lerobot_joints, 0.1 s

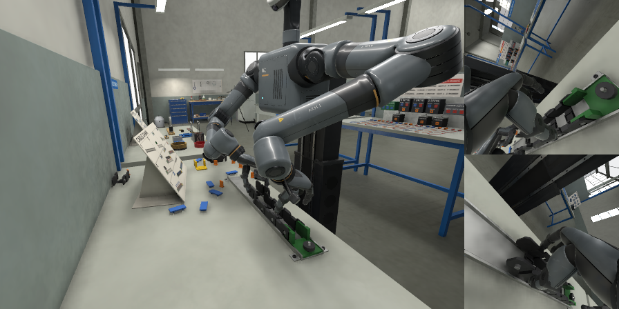R joints 39 23 -73 90 -89 70 62, 245 121 59, 0 39 -92, -99 16 6, 34, tips 16 11 123, 26 78 125, 6 45 64, -14 43 56. L joints -11 89 -21 123 115 -87 -156, 237 329 93, -3 -42 -90, 98 15 -10, 54, tips 17 1 123, 28 -94 125, 6 -44 75, -13 -40 66. Torso joints 788. Base. Camera 580 837 410, -30 -91 -27, -95 32 -3
{"right_j1.pos": 39.1, "right_j2.pos": 22.8, "right_j3.pos": -73.3, "right_j4.pos": 89.9, "right_j5.pos": -89.5, "right_j6.pos": 70.1, "right_j7.pos": 62.3, "right_grip.pos": 35, "right_thumb_x.pos": 16.3, "right_thumb_y.pos": 11.2, "right_thumb_z.pos": 123.4, "right_index_x.pos": 26.4, "right_index_y.pos": 78.5, "right_index_z.pos": 124.8, "right_middle_x.pos": 5.6, "right_middle_y.pos": 45.0, "right_middle_z.pos": 63.6, "right_ring_x.pos": -13.6, "right_ring_y.pos": 43.1, "right_ring_z.pos": 56.4, "left_j1.pos": -11.3, "left_j2.pos": 88.7, "left_j3.pos": -21.2, "left_j4.pos": 123.2, "left_j5.pos": 115.1, "left_j6.pos": -87.1, "left_j7.pos": -155.7, "left_grip.pos": 56, "left_thumb_x.pos": 16.6, "left_thumb_y.pos": 1.5, "left_thumb_z.pos": 123.3, "left_index_x.pos": 27.9, "left_index_y.pos": -93.8, "left_index_z.pos": 124.9, "left_middle_x.pos": 5.6, "left_middle_y.pos": -43.8, "left_middle_z.pos": 74.8, "left_ring_x.pos": -13.1, "left_ring_y.pos": -40.0, "left_ring_z.pos": 66.4, "t1.pos": 787.9, "forward.pos": 0.0, "left.pos": 0.0, "turn_left.pos": 0.0}

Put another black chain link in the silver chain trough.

{"right_j1.pos": 38.8, "right_j2.pos": 22.7, "right_j3.pos": -73.5, "right_j4.pos": 89.3, "right_j5.pos": -89.7, "right_j6.pos": 69.8, "right_j7.pos": 61.7, "right_grip.pos": 20, "right_thumb_x.pos": 20.8, "right_thumb_y.pos": 39.1, "right_thumb_z.pos": 118.5, "right_index_x.pos": 24.4, "right_index_y.pos": 51.6, "right_index_z.pos": 117.9, "right_middle_x.pos": 5.6, "right_middle_y.pos": 45.0, "right_middle_z.pos": 63.5, "right_ring_x.pos": -13.5, "right_ring_y.pos": 42.8, "right_ring_z.pos": 56.4, "left_j1.pos": -11.3, "left_j2.pos": 88.7, "left_j3.pos": -21.2, "left_j4.pos": 123.2, "left_j5.pos": 115.1, "left_j6.pos": -87.1, "left_j7.pos": -155.7, "left_grip.pos": 57, "left_thumb_x.pos": 16.5, "left_thumb_y.pos": 1.4, "left_thumb_z.pos": 123.3, "left_index_x.pos": 27.2, "left_index_y.pos": -93.5, "left_index_z.pos": 124.7, "left_middle_x.pos": 5.6, "left_middle_y.pos": -43.5, "left_middle_z.pos": 75.2, "left_ring_x.pos": -13.1, "left_ring_y.pos": -40.0, "left_ring_z.pos": 66.6, "t1.pos": 787.9, "forward.pos": 0.0, "left.pos": 0.0, "turn_left.pos": 0.0}
